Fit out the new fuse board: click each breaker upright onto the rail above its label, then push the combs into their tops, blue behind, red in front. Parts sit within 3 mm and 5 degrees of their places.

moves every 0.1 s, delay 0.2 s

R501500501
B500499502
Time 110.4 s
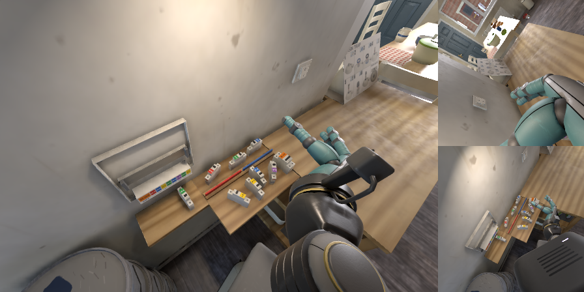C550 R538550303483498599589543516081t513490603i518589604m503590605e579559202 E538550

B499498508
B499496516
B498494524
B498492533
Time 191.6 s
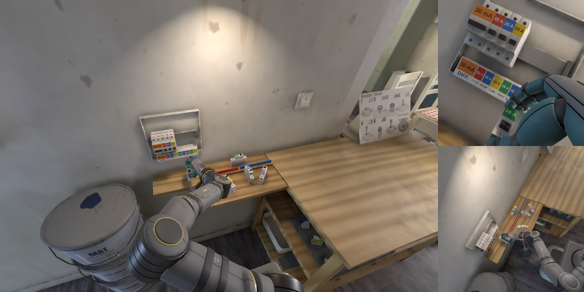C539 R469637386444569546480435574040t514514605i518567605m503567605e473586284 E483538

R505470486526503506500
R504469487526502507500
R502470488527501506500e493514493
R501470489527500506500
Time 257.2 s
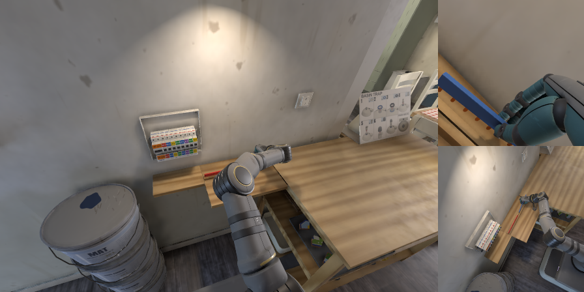C539 R548649417492596527472472592003t513531605i518545606m503548605e510591327 E483538

R467470484503501502500t501503499
R459466481504501502500e468472468
R452462478504502502500e465470461
R448459476504501503500t501504499e466470455
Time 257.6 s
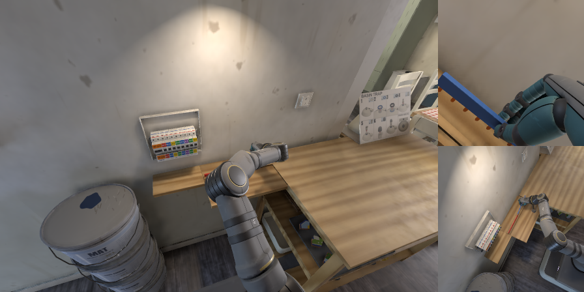C539 R540642414491595530473469591003t513530605i518545606m503548605e503583321 E483538

R446457475504501503500e469470450
R445456475504501503500t501505499e474472447
R445456476504502502500e477475445
R444456478504502502500e481479445
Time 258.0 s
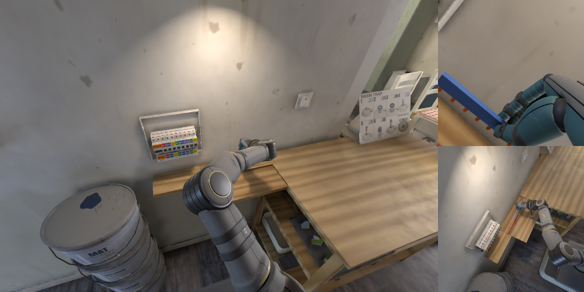C539 R523629406489593534476464590003t513530605i518545606m503548605e493575307 E483538

R444456479504502502500e484484446
R443456481504501502500t501503499e486489449
R442456483504501502500t501502499m500500501e487494453
R440457486504501502500i500498499e487499459
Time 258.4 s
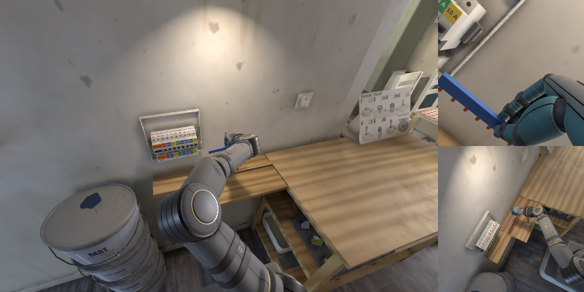C539 R504613399488591539478459589003t513530605i518545606m503548605e487569290 E483538

R439459489504502502500e486505465
R437461493504502501500i500498499m500499499e485510473
R436464497504502501500t501505499i499497499e483515481
R436468501504502501500
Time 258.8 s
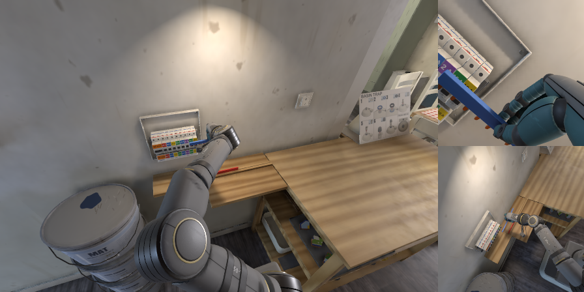C539 R487602396487590542481456588004t513530604i518545606m503548606e483569278 E483538

R438473505504502501500
R442480508504502501500i500496499
R448487511504502501500
R457494514504502501500
